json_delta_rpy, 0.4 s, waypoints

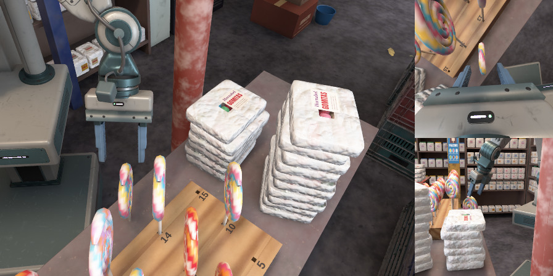R 295 390 194, 43 -4 -90, -9 -100 0, 60. Camera 697 443 696, -65 17 -74, 14 98 10

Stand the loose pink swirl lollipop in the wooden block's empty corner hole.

{"arm": {"position": {"x": 34.8, "y": 0.9, "z": -70.6}, "rotation": {"roll": -0.1, "pitch": 0.0, "yaw": -0.5}}}
